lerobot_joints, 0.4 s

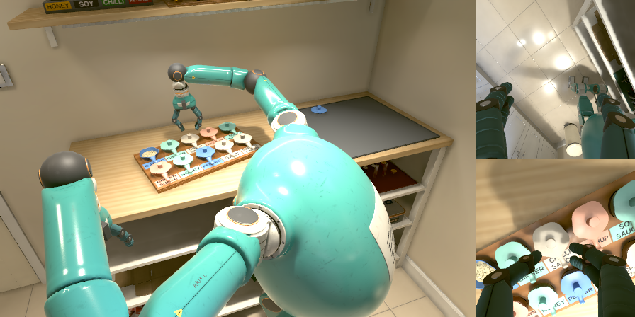R joints 102 82 -60 86 -85 104 0, 539 -387 960, -4 -7 -100, -87 -49 7, 42, tips 0 -30 145, 12 29 146, -12 29 146. L joints 120 115 -62 127 -57 106 -45, 323 359 1056, 1 0 -100, 0 -100 0, 126, tips 0 75 145, 12 -74 147, -12 -74 147. Torso joints 391. Base. Camera -83 639 1578, 31 -77 -56, -94 -35 -4
{"right_j1.pos": 101.7, "right_j2.pos": 81.7, "right_j3.pos": -60.3, "right_j4.pos": 86.0, "right_j5.pos": -85.3, "right_j6.pos": 104.1, "right_j7.pos": -0.4, "right_grip.pos": 33, "right_thumb_x.pos": 0.0, "right_thumb_y.pos": -30.0, "right_thumb_z.pos": 145.4, "right_index_x.pos": 11.5, "right_index_y.pos": 28.7, "right_index_z.pos": 146.2, "right_middle_x.pos": -11.5, "right_middle_y.pos": 29.3, "right_middle_z.pos": 146.4, "left_j1.pos": 119.9, "left_j2.pos": 115.2, "left_j3.pos": -62.2, "left_j4.pos": 126.9, "left_j5.pos": -57.4, "left_j6.pos": 105.5, "left_j7.pos": -44.7, "left_grip.pos": 100, "left_thumb_x.pos": 0.0, "left_thumb_y.pos": 75.1, "left_thumb_z.pos": 145.5, "left_index_x.pos": 11.5, "left_index_y.pos": -74.1, "left_index_z.pos": 146.5, "left_middle_x.pos": -11.5, "left_middle_y.pos": -74.1, "left_middle_z.pos": 146.5, "t1.pos": 390.8, "forward.pos": 0.0, "left.pos": 0.0, "turn_left.pos": 0.0}

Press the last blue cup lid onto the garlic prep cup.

{"right_j1.pos": 92.2, "right_j2.pos": 102.4, "right_j3.pos": -58.2, "right_j4.pos": 98.1, "right_j5.pos": -79.2, "right_j6.pos": 97.8, "right_j7.pos": -3.2, "right_grip.pos": 34, "right_thumb_x.pos": 0.0, "right_thumb_y.pos": -30.8, "right_thumb_z.pos": 145.3, "right_index_x.pos": 11.5, "right_index_y.pos": 28.9, "right_index_z.pos": 146.2, "right_middle_x.pos": -11.5, "right_middle_y.pos": 29.6, "right_middle_z.pos": 146.3, "left_j1.pos": 119.9, "left_j2.pos": 115.2, "left_j3.pos": -62.2, "left_j4.pos": 126.9, "left_j5.pos": -57.5, "left_j6.pos": 105.5, "left_j7.pos": -44.6, "left_grip.pos": 100, "left_thumb_x.pos": 0.0, "left_thumb_y.pos": 75.1, "left_thumb_z.pos": 145.4, "left_index_x.pos": 11.5, "left_index_y.pos": -74.1, "left_index_z.pos": 146.5, "left_middle_x.pos": -11.5, "left_middle_y.pos": -74.1, "left_middle_z.pos": 146.5, "t1.pos": 390.8, "forward.pos": -0.1, "left.pos": 0.0, "turn_left.pos": 0.0}
